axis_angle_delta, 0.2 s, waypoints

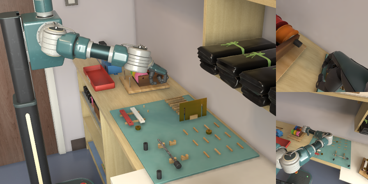R 575 -8 77, -1 0 -100, 100 -6 -1, 9, tips 17 30 106, 18 64 108, 6 43 74, -10 40 66, -22 39 59. Base. Camera -56 -1569 833, 28 86 -43, 94 -33 -4

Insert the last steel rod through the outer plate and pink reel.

position: -1.8 -5.1 -0.4; rotation: -0.16 0.86 0.48 1.0; thumb: 0.0 0.0 0.0; index: 0.0 0.0 0.0; middle: 0.0 0.0 0.0; ring: 0.0 0.0 0.0; little: 0.0 0.0 0.0
base: 0.0 0.0 0.0
